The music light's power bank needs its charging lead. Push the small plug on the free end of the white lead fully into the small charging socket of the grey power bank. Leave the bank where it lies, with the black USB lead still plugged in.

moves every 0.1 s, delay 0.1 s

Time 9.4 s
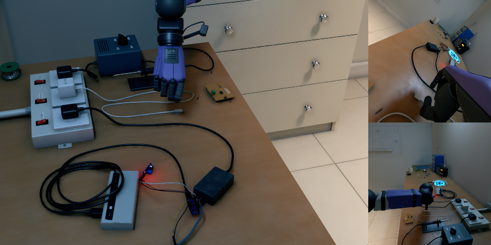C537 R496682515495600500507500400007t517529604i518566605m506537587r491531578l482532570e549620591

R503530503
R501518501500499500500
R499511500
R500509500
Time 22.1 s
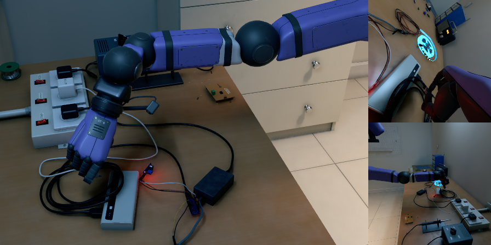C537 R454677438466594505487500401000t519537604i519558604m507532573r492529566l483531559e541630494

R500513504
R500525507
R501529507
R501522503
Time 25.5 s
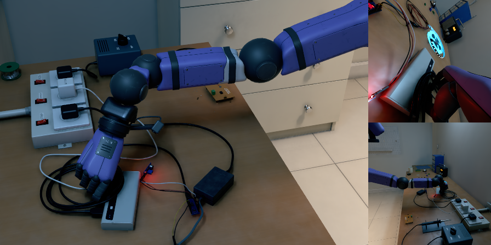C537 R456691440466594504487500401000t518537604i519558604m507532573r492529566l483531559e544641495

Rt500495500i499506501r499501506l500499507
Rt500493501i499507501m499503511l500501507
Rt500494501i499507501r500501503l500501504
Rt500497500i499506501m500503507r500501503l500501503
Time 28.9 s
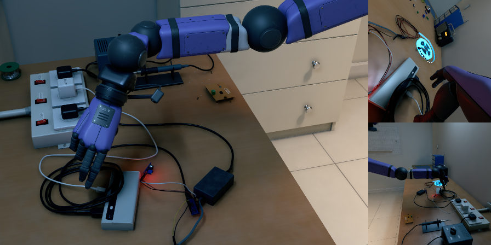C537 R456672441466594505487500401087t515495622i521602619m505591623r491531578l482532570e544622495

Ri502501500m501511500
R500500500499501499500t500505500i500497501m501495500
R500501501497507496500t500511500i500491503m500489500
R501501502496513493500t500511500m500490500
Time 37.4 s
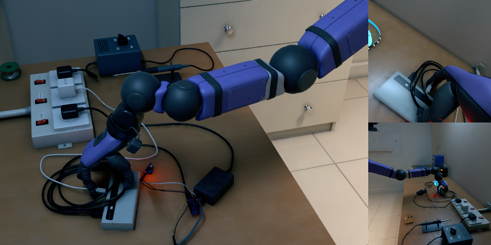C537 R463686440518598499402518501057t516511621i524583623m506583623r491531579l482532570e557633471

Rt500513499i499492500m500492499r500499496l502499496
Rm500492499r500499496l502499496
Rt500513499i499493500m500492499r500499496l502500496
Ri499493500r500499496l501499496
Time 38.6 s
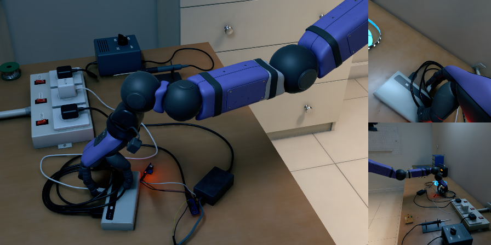C537 R463685440518598499402518501054t516513622i524581623m506581623r492530575l483531566e557632471

Rt498504500m500499499r500501501l500502504
R507522504501500501500t499506500l500501503
R507523505501500500500t499505500
R507523505501500500500m501500500
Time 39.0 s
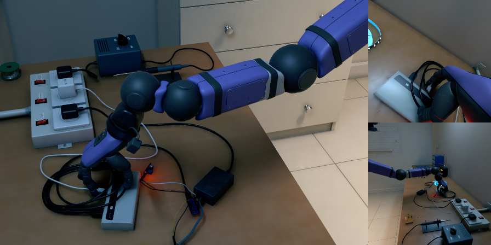C537 R463686440519598499402519501054t515513622i524581623m506581623r492532578l482532570e557632471

R507522505m500500501
Rm500500501
Rt500502500i500498500m500499500
Rt500509499i500495500m500495499r500499498l500500499
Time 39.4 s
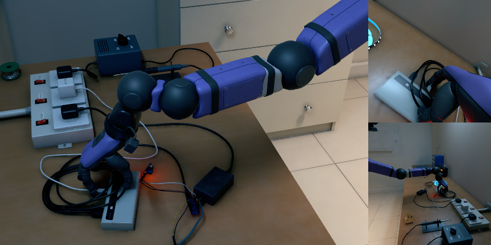C537 R463686440521598499402521501054t515512622i524581623m506582623r492532578l482532570e556630471

Rt501518497i499490500m500491498r500499496l501499497
Rt501527494i499486499m500487497l501499496
Rr500499496l502499496
Rt501527494i498487498m500488497r500499496l502500496
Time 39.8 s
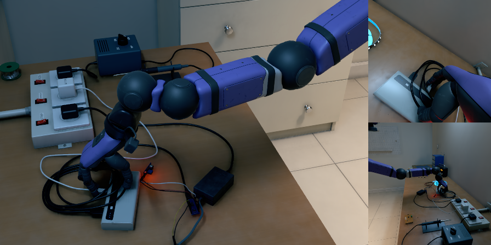C537 R463686440521598499402521501051t516513622i524578623m506579623r492531575l482531567e556630471

Rt502525495i498489499m500490498r500499496l502500496
Ri498489499r500499496l501499496
Rm500491498r500499496l500499496
Rt500497503i500502500m501502501r499501504l500500503
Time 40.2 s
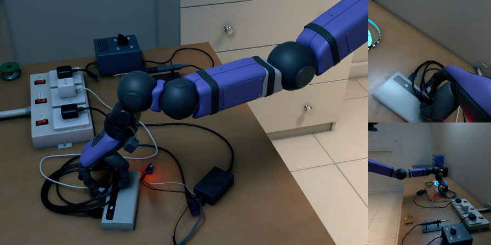C537 R463686440520598499402520500037t515522619i524574623m506574622r492530572l484531562e556631471

Rt499494504m501503501r499502505l499502510
Rt499492504i500503500m501503501
R509519503t499489505i499504500m500504501r500501503l499502505
R507514502t499488504i499503500m500503500r500500502l500501502
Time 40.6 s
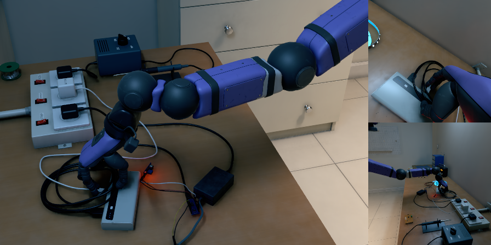C537 R462686440519598499402519500038t516524619i524576623m507576623r491531576l483531568e556631472

R504509501t499481504i500506500m500506500l500501502
R500503501t499479503i500504500
R498500500t499479502m500503500
R496499500t499485501
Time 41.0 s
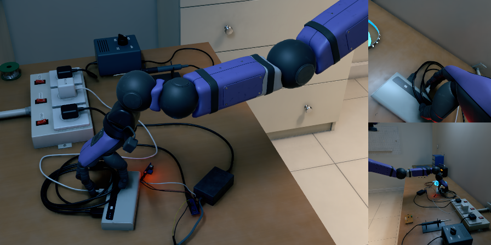C537 R462685440520598500402520501052t515515623i524582623m507582623r491532579l482532570e555629471

R495498500t500492500
R495496501t500498500
R497496501t501506499
Rt501511499
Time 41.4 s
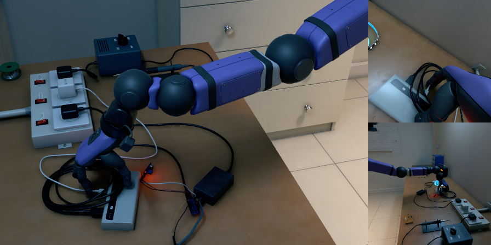C537 R461684440519598500402519501067t514501623i523582623m507583623r491532579l482532570e554626471

Rt501510499
R500501500
hold
R499495500t500502500
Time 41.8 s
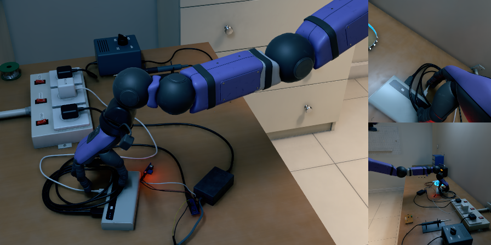C537 R460683440519598500402519501057t515511622i523582623m507583623r491532579l482532570e554626471

R499486500
R502472500t500497500i500504500m500504500
R506460499
R509451499t499492500i500507500m500507500
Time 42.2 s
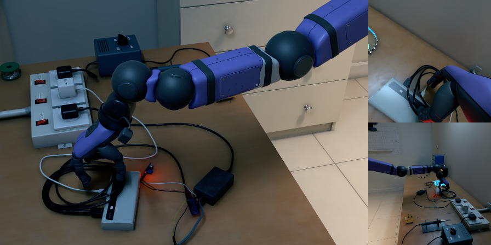C537 R460678441519598500402519501056t516512622i523583623m507583623r491532579l482532570e554624470

R510446498
R509456499m500504500
R506476499
Ri500501500
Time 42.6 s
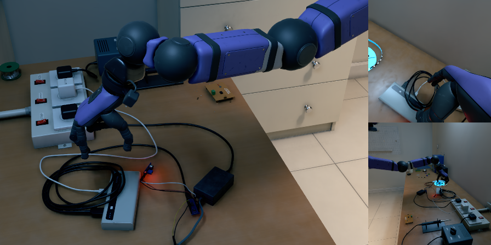C537 R464658440518598499402518501070t515505622i524590623m507590623r491532579l482532570e552614465

hold
hold
hold
hold
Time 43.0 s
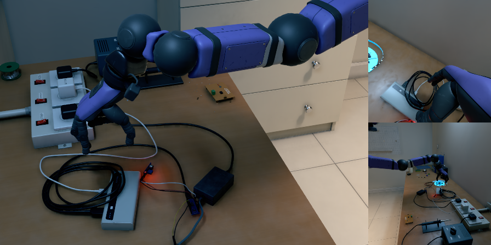C537 R465657440519598500402519501071t514504622i524590623m507590623r491532579l482532570e552612464

hold
hold
hold
hold
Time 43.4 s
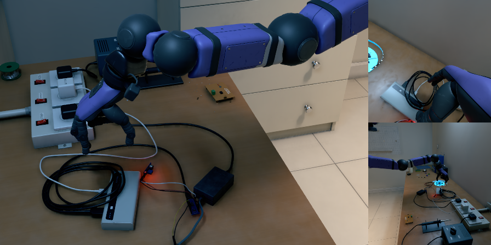C537 R465657440519598500402519501071t514504622i524591623m507590623r491532579l482532570e552612464

hold
hold
hold
hold
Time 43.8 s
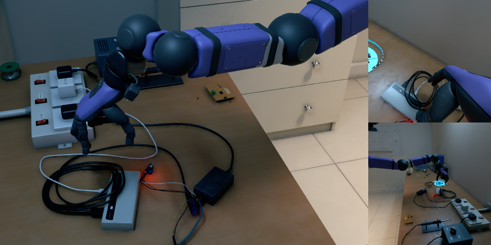C537 R465657440519598500402519501071t514504622i524591623m507590623r491532579l482532570e552612464

done
